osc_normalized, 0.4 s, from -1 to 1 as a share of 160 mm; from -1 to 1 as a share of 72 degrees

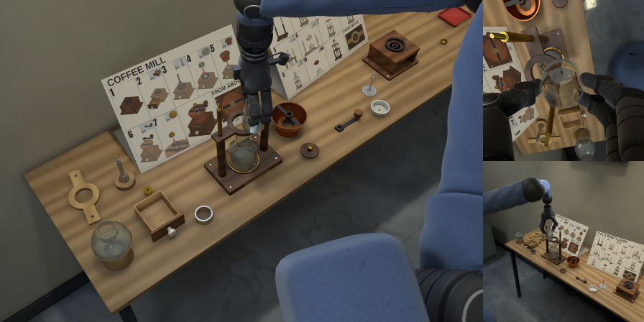R 737 -419 1077, 0 0 -100, -95 32 0, 47, tips 0 -40 176, 15 32 178, -15 28 178. Base. Camera 51 143 2059, 47 -36 -81, -61 -79 0

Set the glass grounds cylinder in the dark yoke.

[0.182, 0.009, -0.027, -0.010, 0.008, 0.000, 0.57, 0.000, 0.000, 0.000, 0.000, 0.000, 0.000, 0.000, 0.000, 0.000, 0.000, 0.000, 0.000]
